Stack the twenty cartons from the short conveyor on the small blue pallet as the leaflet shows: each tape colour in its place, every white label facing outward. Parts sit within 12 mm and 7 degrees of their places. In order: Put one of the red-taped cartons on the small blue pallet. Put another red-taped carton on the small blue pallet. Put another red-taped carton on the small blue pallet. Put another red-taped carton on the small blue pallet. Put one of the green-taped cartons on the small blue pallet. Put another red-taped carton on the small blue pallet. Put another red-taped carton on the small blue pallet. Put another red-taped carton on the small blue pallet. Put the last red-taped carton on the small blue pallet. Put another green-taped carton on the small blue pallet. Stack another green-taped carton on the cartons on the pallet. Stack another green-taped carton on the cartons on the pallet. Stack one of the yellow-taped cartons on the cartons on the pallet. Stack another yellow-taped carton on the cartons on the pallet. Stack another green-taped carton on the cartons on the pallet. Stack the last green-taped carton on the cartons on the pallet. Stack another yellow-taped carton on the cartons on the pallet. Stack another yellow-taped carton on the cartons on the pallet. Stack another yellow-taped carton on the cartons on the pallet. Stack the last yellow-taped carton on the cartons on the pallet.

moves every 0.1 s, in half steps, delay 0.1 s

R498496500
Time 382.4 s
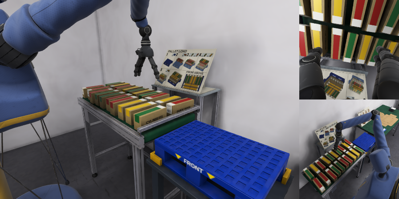C517 R497537511499600500428500569152t500408677i515590678m485590678e499425405

Rt500498499i500503499m500503499
R496498500t500490494i500510495m500510495
R496498500t500481487i500520488m500520488
Rt500477482i500524484m500524484
Rt500481485i500520486m500520486
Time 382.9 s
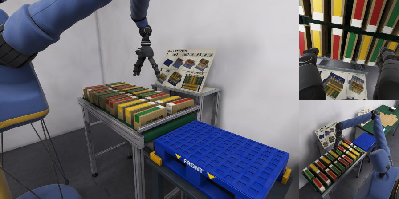C517 R497537511499600500428500569152t500392666i515607669m485607669e499425405

hold
hold
hold
hold
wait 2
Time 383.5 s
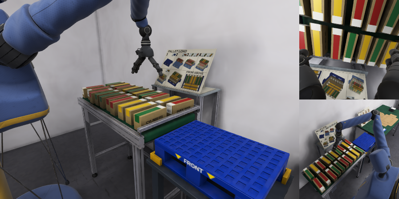C517 R497537511499600500428500569152t500381657i515618660m485618660e499425405

hold
Re506500502
hold
R498498500e506494502
Re506496502
Re508492504
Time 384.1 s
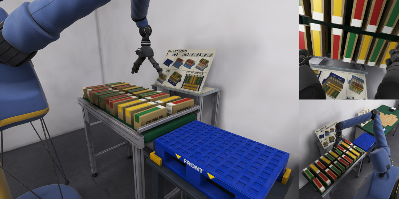C517 R497537511499600500428500569152t500381657i515618660m485618660e500423406

Re508494504
R496498500e508492504
Re510492503
Re510490503
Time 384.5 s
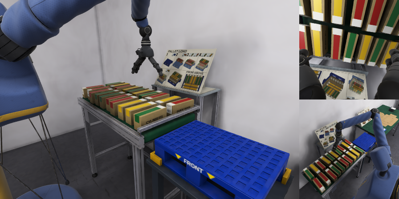C517 R497538511499600500428500569152t500381657i515618660m485618660e501420407

Re510488503
Re510488505
Re510486505
Re510486505
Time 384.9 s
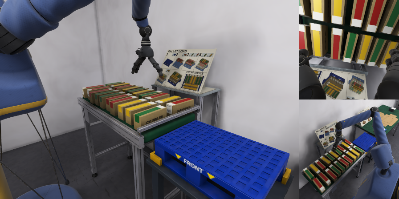C517 R497538511499600500428500569152t500381657i515618660m485618660e503416408

Re510486505
Re510486505
Re510486505
Re510486507
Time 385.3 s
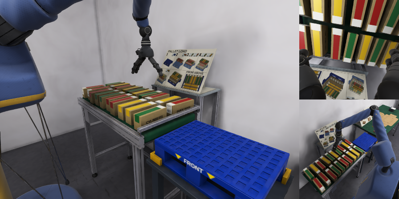C517 R497538511499600500428500569152t500381657i515618660m485618660e504412410

Re510486507
Re510486507
Re510486507
Re510486507
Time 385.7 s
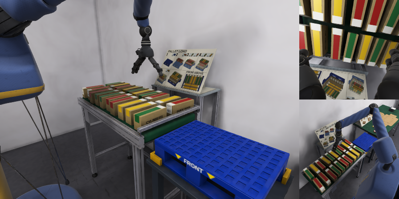C517 R497538511499600499428500569152t500381657i515618660m485618660e506408412

Re510486507
Re510484507
Re509482510
Re509484510
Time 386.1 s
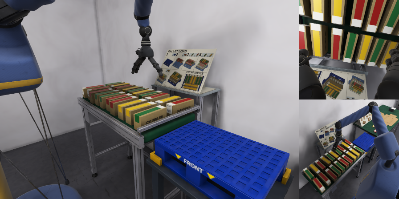C517 R497537511499600500428500569152t500381657i515618660m485618660e508404414

Re509486510
Re508486508
Re508488508
Re508486508
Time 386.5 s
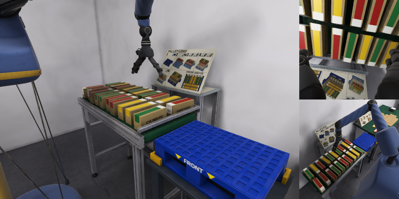C517 R497538511499600499428500569152t500381657i515618660m485618660e509400416

Re509484510
Re509484511
Re507484512
Re507486510
